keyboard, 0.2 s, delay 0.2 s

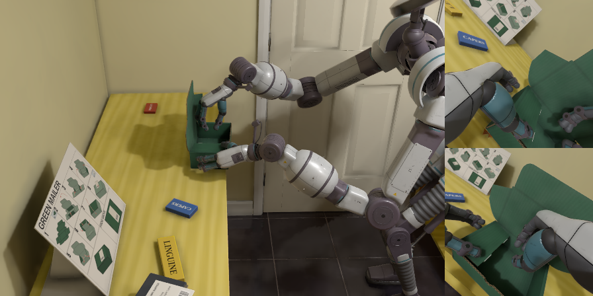R -56 984 1769, -9 99 -14, -97 -12 -23, 20, tips 21 38 154, 29 79 155, 6 78 154. L -48 1032 1642, -54 35 76, 75 -20 63, 100, tips 22 3 154, 30 -118 155, 6 -119 155. Base. Camera 1902, -1 52 85, 100 1 0

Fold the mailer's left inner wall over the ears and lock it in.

R> a5 f1 s21 k3 e7 j1 x1
